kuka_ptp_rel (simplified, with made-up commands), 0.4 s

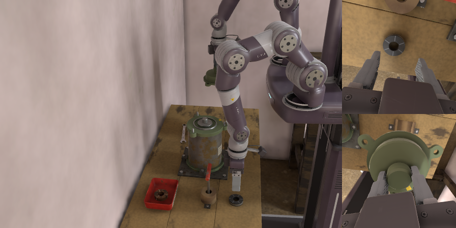R joints 14 7 25 119 0 29 -28, 348 -260 1074, -1 0 -100, 25 -97 0, 44. L joints 17 39 54 101 0 -14 -20, 275 252 829, -1 0 -100, -7 -100 0, 66. Torso joints 820. Base. Camera 355 1351 1728, 12 -87 -48, -99 -11 -5

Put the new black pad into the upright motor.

R: GRIP(33.5)
L: PTP_REL {A1 0.27, A2 2.69, A3 1.07, A4 -1.88, A5 -0.01, A6 -1.87, A7 -0.26}
